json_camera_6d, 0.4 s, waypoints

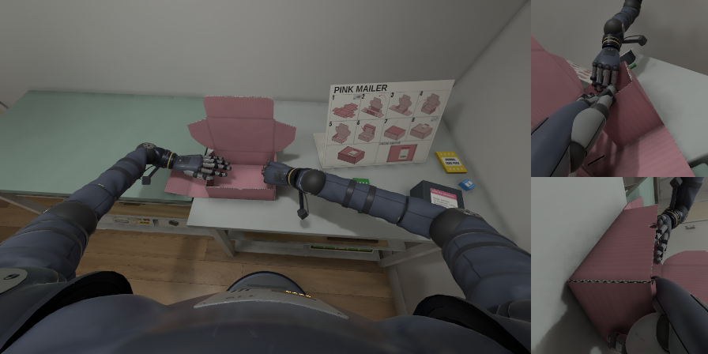R 32 -7 747, 1 -15 99, -100 -7 0, 4, tips 14 36 124, 21 54 123, 4 55 124, -12 56 121, -27 57 109. L -213 15 756, 47 55 69, -88 25 40, 25, tips 51 -105 74, 26 -138 103, 4 -153 102, -17 -145 97, -40 -123 86. Base. Head 4 58. Camera 1458, 0 -53 -85
{"right": {"position": [0.032, -0.007, 0.747], "rotation": [-0.074, 0.986, 0.147, -0.997, -0.074, -0.001], "gripper": 0.004, "thumb": [0.014, 0.036, 0.124], "index": [0.021, 0.054, 0.123], "middle": [0.004, 0.055, 0.124], "ring": [-0.012, 0.056, 0.121], "little": [-0.027, 0.057, 0.109]}, "left": {"position": [-0.213, 0.015, 0.756], "rotation": [-0.049, 0.795, -0.605, -0.883, 0.248, 0.399], "gripper": 0.025, "thumb": [0.051, -0.105, 0.074], "index": [0.026, -0.138, 0.103], "middle": [0.004, -0.153, 0.102], "ring": [-0.017, -0.145, 0.097], "little": [-0.040, -0.123, 0.086]}, "base": [0.000, 0.000, 0.000], "head": [0.063, 1.011]}

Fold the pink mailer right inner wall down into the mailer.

{"right": {"position": [0.030, -0.012, 0.745], "rotation": [-0.072, 0.983, 0.167, -0.997, -0.070, -0.016], "gripper": 0.000, "thumb": [0.018, 0.067, 0.109], "index": [0.020, 0.043, 0.118], "middle": [0.004, 0.049, 0.121], "ring": [-0.012, 0.052, 0.119], "little": [-0.027, 0.056, 0.109]}, "left": {"position": [-0.214, 0.028, 0.771], "rotation": [-0.048, 0.791, -0.610, -0.894, 0.238, 0.379], "gripper": 0.034, "thumb": [0.053, -0.099, 0.083], "index": [0.027, -0.143, 0.097], "middle": [0.004, -0.153, 0.102], "ring": [-0.017, -0.145, 0.097], "little": [-0.040, -0.122, 0.086]}, "base": [0.000, 0.000, 0.000], "head": [0.060, 1.009]}
